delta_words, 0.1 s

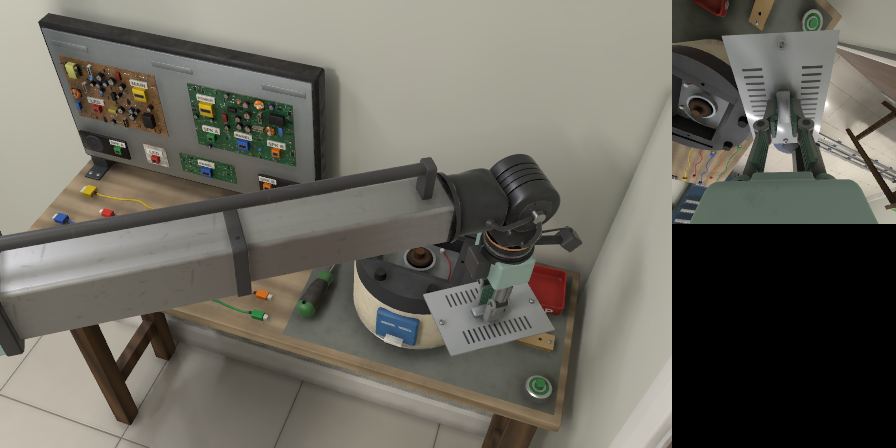R 221 793 573, 0 100 0, 27 0 -96, 15. Base. Camera 986, 0 73 68, 100 0 0

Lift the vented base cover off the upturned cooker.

R right 2 down 63 near 4 ccw 12 close 15 B500500500
